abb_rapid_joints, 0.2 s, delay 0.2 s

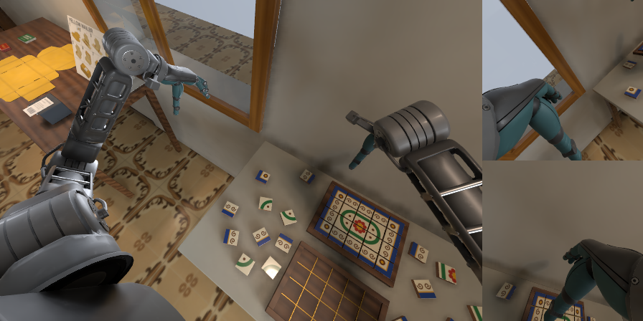R joints 89 12 -82 78 -126 81 -114, 644 30 308, 0 0 -100, 100 0 0, 96, tips 15 -12 123, 21 106 124, 4 106 125, -13 107 122. L joints -15 53 47 124 66 -93 5, 398 503 317, 0 0 -100, -100 0 0, 96, tips 15 12 123, 21 -106 124, 4 -106 125, -13 -107 122. Torso joints 373. Base. Head 48 60. Camera 205 50 741, 34 38 -86, 74 -67 0
T_ROB_R: MoveAbsJ [88.6,12.3,-82.3,77.5,-126.5,81.1,-114.4], vmax, fine, tool0;
T_ROB_R: g_MoveTo 96.0;
T_ROB_R: Set_thumb [14.9,-12.0,123.1];
T_ROB_R: Set_index [21.1,105.6,124.2];
T_ROB_R: Set_middle [3.9,106.3,125.3];
T_ROB_R: Set_ring [-12.5,106.7,121.6];
T_ROB_L: MoveAbsJ [-14.7,53.5,46.7,124.1,66.2,-93.4,5.3], vmax, fine, tool0;
T_ROB_L: g_MoveTo 96.0;
T_ROB_L: Set_thumb [15.0,12.0,123.1];
T_ROB_L: Set_index [21.1,-105.6,124.2];
T_ROB_L: Set_middle [4.0,-106.2,125.3];
T_ROB_L: Set_ring [-12.6,-106.9,121.5];
Set_torso [373.0];
Set_base [0.0,0.0,0.0];
Set_head [48.1,59.6];

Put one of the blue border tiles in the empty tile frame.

T_ROB_R: MoveAbsJ [88.6,12.3,-82.3,77.5,-126.5,81.0,-114.4], vmax, fine, tool0;
T_ROB_L: MoveAbsJ [-14.6,53.7,46.5,124.0,66.2,-93.4,5.4], vmax, fine, tool0;
Set_base [5.1,-24.0,5.6];
